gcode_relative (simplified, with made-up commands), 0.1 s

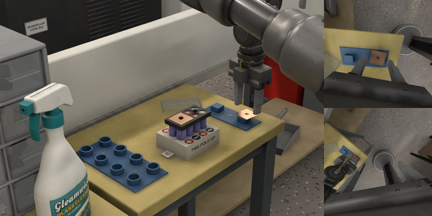R 399 -191 309, 0 0 -100, -52 -85 0, 110. L 485 -16 48, 0 0 -100, -100 10 0, 58. Camera -281 972 681, 66 -59 -46, -67 -74 -2

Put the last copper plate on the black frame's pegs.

T2 G91 G1 X-0.3 Y0.8 Z-2.1
